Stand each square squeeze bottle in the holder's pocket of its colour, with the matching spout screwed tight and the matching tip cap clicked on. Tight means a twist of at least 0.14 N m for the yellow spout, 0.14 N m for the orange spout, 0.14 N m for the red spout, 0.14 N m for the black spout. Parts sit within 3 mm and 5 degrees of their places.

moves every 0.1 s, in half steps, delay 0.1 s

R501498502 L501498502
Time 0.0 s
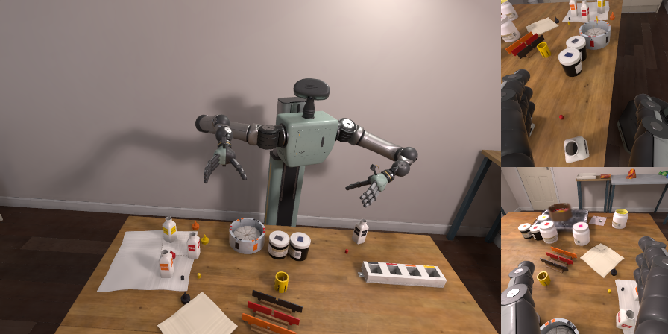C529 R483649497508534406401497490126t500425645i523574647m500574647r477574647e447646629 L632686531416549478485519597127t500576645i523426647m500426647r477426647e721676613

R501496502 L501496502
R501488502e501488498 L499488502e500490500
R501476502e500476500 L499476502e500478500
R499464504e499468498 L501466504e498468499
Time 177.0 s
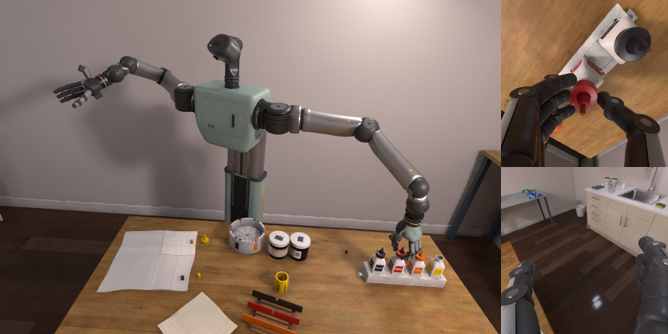C529 R317598553438534429424497565126t500425645i523574647m500574647r477574647e386596671 L663713468503600497444504583031t500524645i523482646m500476647r477481646e619603520

hold
L499500502
hold
hold
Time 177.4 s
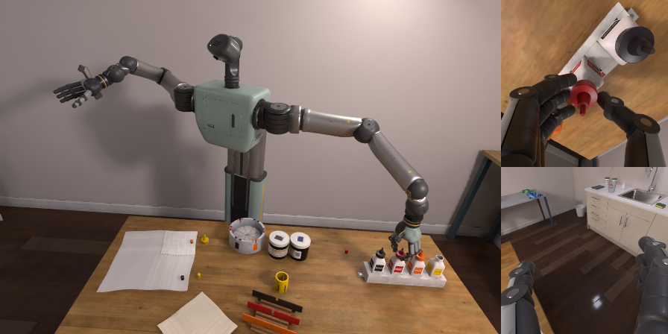C529 R317598553438534429424497565126t500425645i523574647m500574647r477574647e386596670 L663714468503600497444504583031t500524645i523482646m500476647r477481646e619604519

L500500500500544500500
L500500500500588500500
L500500500500604500500m500507498
L498500499500604500500t500495499r500501500
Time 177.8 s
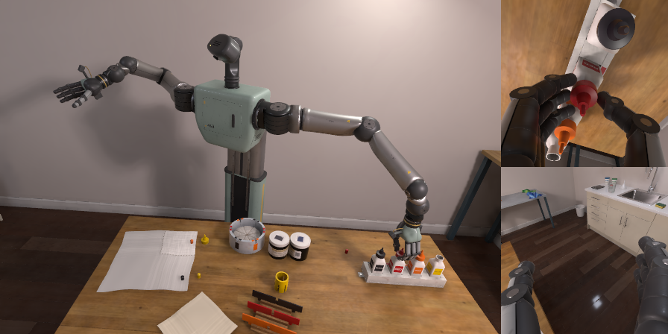C529 R317598553438534429424497565126t500425645i523574647m500574647r477574647e386596670 L663714468502600496484504599031t500524645i523482646m500476647r477481646e618602518

L499500498500604500500t500494498i500501500m500508498
L501500498500604500500t500493498r500502500e493492481
L501500498500604500500t500492498i500502500m500509498
L499500498500604500500
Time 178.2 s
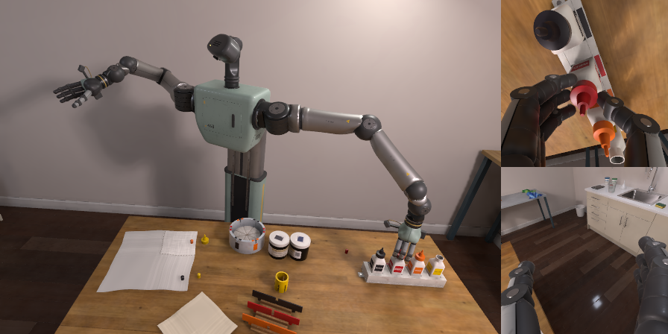C529 R317598553438534429424497565126t500425645i523574647m500574647r477574647e386596670 L663714467498600496559504581030t500524645i523482646m500476647r477483646e617599515

L498500499502602501500
L496500499502604501500t500494498m500508498
L496500499500604500500t500495499i500499500m500507498
L498500499500604500500t500496499r500499500
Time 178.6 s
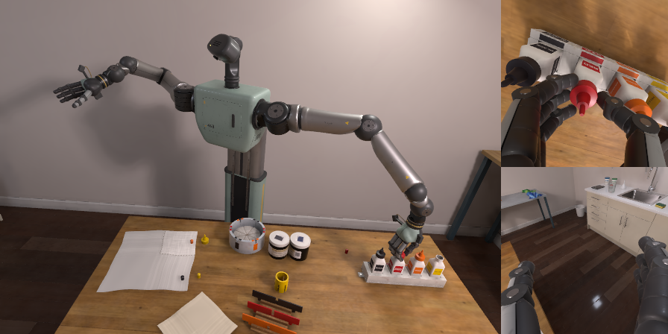C529 R317598553438534429424497565126t500425645i523574647m500574647r477574647e386596671 L663714467496600499599504514030t500523645i523484646m500476647r477483646e615597510

L498500499500604500500
L498500501500604500500i500499500
L498500501500604500500m500508498e496502491
L496500501502604501500t500495499
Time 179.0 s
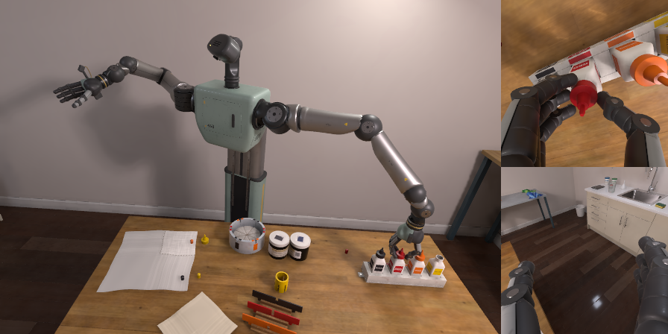C529 R317598553438534429424497565126t500425645i523574647m500574647r477574647e386596671 L663714467496600502580504440031t500524645i523482646m500476647r477483646e614596506

L496500501502604501500i500501500m500509498
L497500503500606500500t500494499r500501500
L497500503500604500500
L499498502500604500500
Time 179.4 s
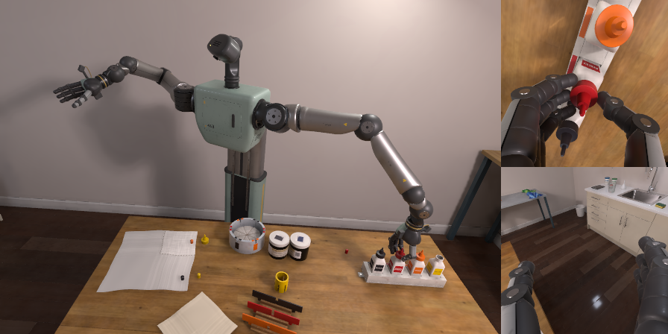C529 R317598553438534429424497565126t500425645i523574647m500574647r477574647e386596671 L662714467499600504513504401030t500524645i523483646m500476647r477483646e613595504

L499498502502604501500t500495498m500507498
L499500504502604501500t500496499i500499500r500499500
L499500504500602500500t500497499i500498500m500506498
L499498502500598500500r500498500
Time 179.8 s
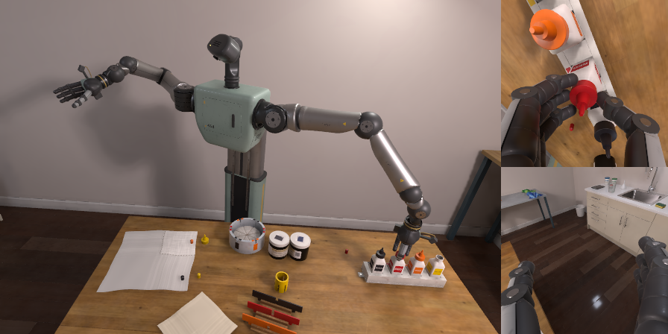C529 R317598553438534429424496565126t500425645i523574647m500574647r477574647e386596671 L662715468502600504439505421031t500523645i523483646m500475647r477483646e611592502

L499498502500560500500i500499500m500508498r500499500
L499498502500520500500t500495499i500501500m500509498r500501500
hold
Lt500497499i500500501m500508498r500500501
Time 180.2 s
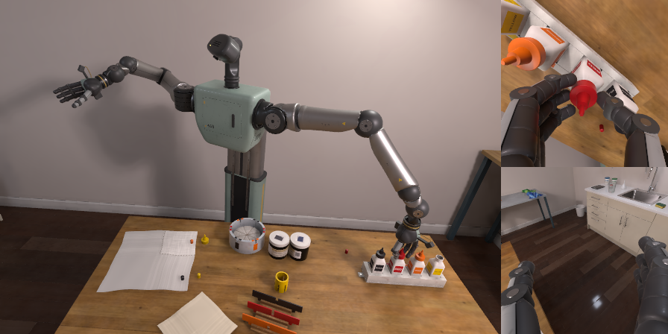C529 R317598553438534429424497565126t500425645i523574647m500574647r477574647e386596670 L662715468503600503414505449031t500523645i523482646m500475647r477482646e610590500

Lt500498499i500499500m500505499r500499500
Lt500499500m500502500
Lt500500501m500499500
Lt500501500
L500500500500498500500i500499500m500499500r500499500
L500500500500492500500t500501500i500498500r500498500
L500498500500480500500t500503500i500496500m500497500r500496500
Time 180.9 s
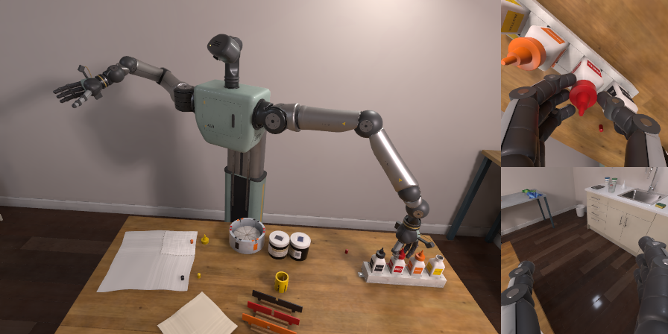C529 R317598553438534429424497565126t500425645i523574647m500574647r477574647e386596670 L662715468503600503415504447034t500525645i523481646m500474647r477481646e610590500

L499498502500446500500t500506499i500492500m500494499r500492500
L499498502498412499500t500505500i500492501m500495500r500492501
L498498499498398499500m500498500r500494501
L498498499500394500500m500501500r500496501e509518513
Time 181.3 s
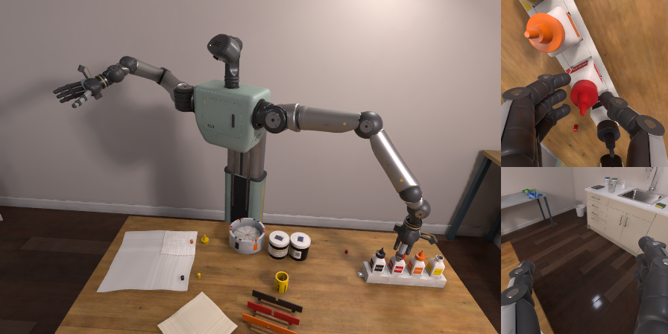C529 R317598553438534429424497565126t500425645i523574647m500574647r477574647e386596670 L662715467501600504450504413043t500529645i523473646m500469647r477474646e611591501

L500500500500394500500t500501500m500502500r500498500
L500500500498394499500i500499500
L502498501500396500500
L502498501500394500500
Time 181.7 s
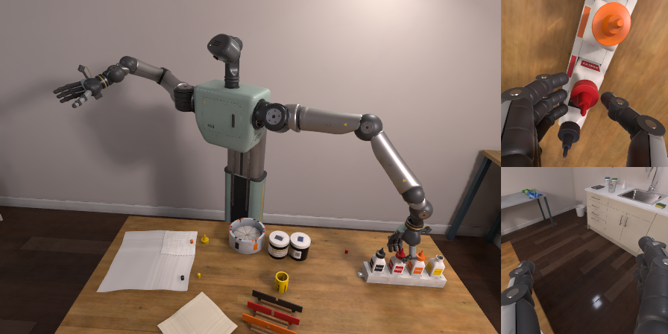C529 R317598553438534429424496565126t500425645i523574647m500574647r477574647e386596671 L662715467498600504528504404043t500530645i523472647m500470647r477471647e613595504

L500498500501394498500
L500498500501392498500
L501498502498394499500
L501498502498394499500
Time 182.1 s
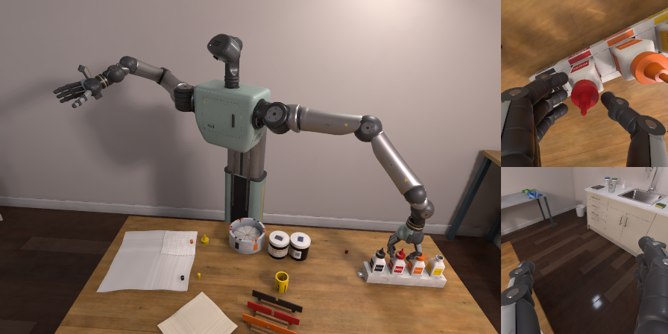C529 R317598553438534429424497565126t500425645i523574647m500574647r477574647e386596671 L662715467496600501589504455043t500530645i523471647m500471647r477471646e614596506

L501498502500396500500
L501498502500394500500e511508522
L501498502498392499500
L501498502498394499500
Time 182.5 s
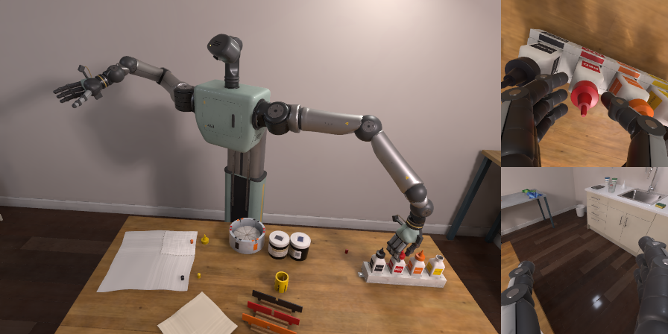C529 R317598553438534429424497565126t500425645i523574647m500574647r477574647e386596671 L663715467496600498594504534043t500530645i523471647m500471647r477471646e615598510

L501498504500394500500
L499498504500394500500
L497498503500394500500
L497498503500394500500e506520523
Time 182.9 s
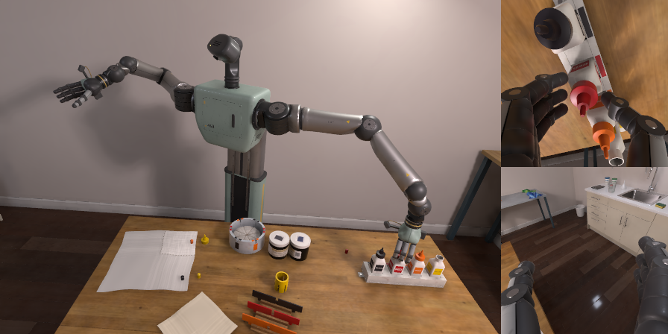C529 R317598553438534429424497565126t500425645i523574647m500574647r477574647e386596670 L663715467499600496540504591043t500530645i523471647m500471647r477471646e617599514

L497498503500394500500
L497498503500394500500
L499498504501394498500
L498498501501400498500
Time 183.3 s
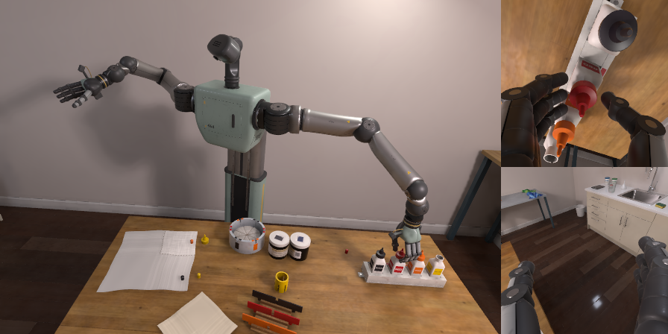C529 R317598553438534429424497565126t500425645i523574647m500574647r477574647e385597670 L663715468502600497461504592043t500530645i523471647m500471647r477471646e619603519

L498498501500440500500
L499498502500480500500
hold
L498498499
